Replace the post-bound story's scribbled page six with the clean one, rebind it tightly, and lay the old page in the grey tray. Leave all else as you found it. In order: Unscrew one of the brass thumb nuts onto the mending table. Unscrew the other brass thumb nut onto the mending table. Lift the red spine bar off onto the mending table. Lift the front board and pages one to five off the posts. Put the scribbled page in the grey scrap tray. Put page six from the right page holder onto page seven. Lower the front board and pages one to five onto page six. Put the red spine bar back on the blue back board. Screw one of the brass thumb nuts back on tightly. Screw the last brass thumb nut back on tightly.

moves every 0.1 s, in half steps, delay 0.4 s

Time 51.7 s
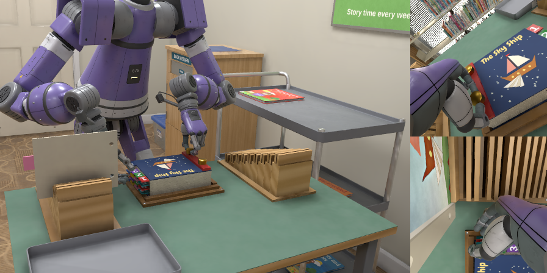C518 R452610505586550489450587506027t515526624i521568625m504568625r488569622e364576551 L493613557499600500445500584011t518472606i518435607m507455563r490457556e519585643

hold
L500500500500500500500
hold
hold
hold
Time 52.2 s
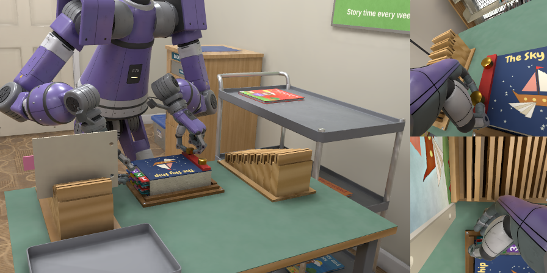C518 R452610505586550489450587506027t515526624i521568625m504568625r488569622e364576551 L493613557499600499411500546011t518472606i518435607m507455563r490457556e501592634

hold
L500502500502502499500t500497499i501505499
L498502501502504499500t500501500i500501500
L499504503503504501500i500499500
L499504503501512502500t500502500i500498500
L500502500500552500500t500503500i500498500
L501502497500594500500t499503500i499497500e596466552
L504500499501616502500i499497500
L502500499501620504500m500501502r500501502
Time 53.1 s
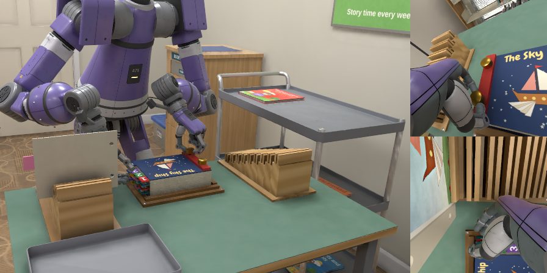C518 R452610505586550489450587506027t515526624i521568625m504568625r488569622e364576551 L493613557500600500412500548012t518472606i518435608m507455563r490457556e502591634

L499498498500620504500m500501506r500501505e611420529
L499498498500620504500r500501505
L501498497500616504500m500500506r500501505
L501498497498612505500m500500506r500501505
L501496497498610505500r500501505
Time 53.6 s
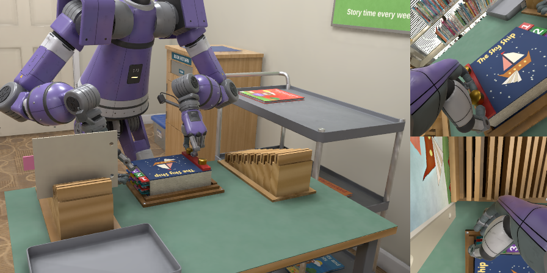C518 R452609505586550489450587506027t515526624i521568625m504568625r488569622e364576551 L493614557500600501473499596018t517476606i517430608m507455563r490457556e523582644

L501496497499608503500
L499496498501612502500m500500502
L499496496501618502500
L497496497501622502500
L497498499501622502500
